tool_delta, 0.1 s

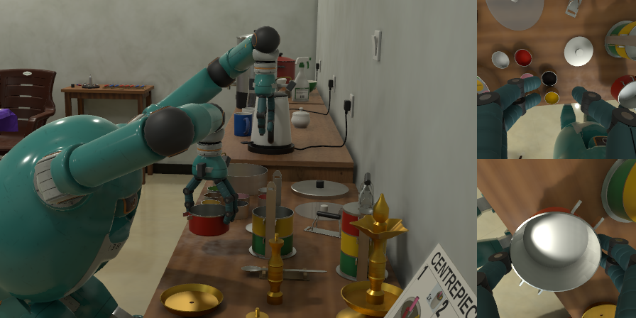R -64 463 1413, 0 100 0, 88 0 -47, 93, tips 0 -57 146, 12 53 147, -12 53 147. L 73 290 1633, 0 100 0, -21 0 -98, 37, tips 0 28 145, 12 -27 146, -12 -27 146. Base. Camera 557, 0 23 97, 100 -1 0

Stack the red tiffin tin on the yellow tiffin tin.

R504506451500500476485t500512501i500491501m500491501 L500500500500500500501t500500500i500500500m500500500 B500500500
